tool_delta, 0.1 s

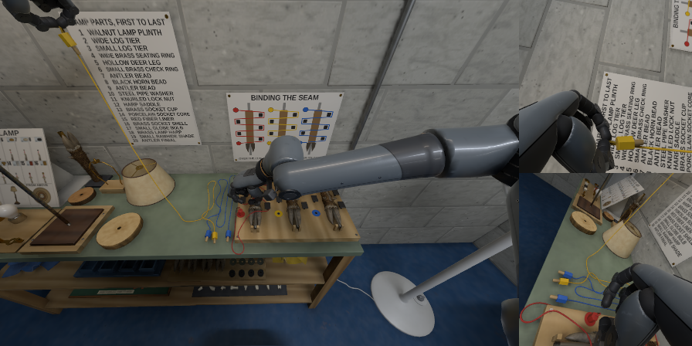R -40 411 351, 2 100 3, -92 0 40, 4, tips 17 32 108, 25 60 109, 6 44 75, -13 40 67. L -413 -6 471, -36 66 66, -60 38 -71, 0, tips 17 -39 108, 24 -50 109, 6 -44 69, -13 -41 61. Base. Head 0 40. Camera 1286, 0 64 77, 100 0 0

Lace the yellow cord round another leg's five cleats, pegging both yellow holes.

R528537513498499499499t500500501i500500500m500500500r500500500 L453518482501489493500t501496498i500504498m500500500r500500501 B500500500
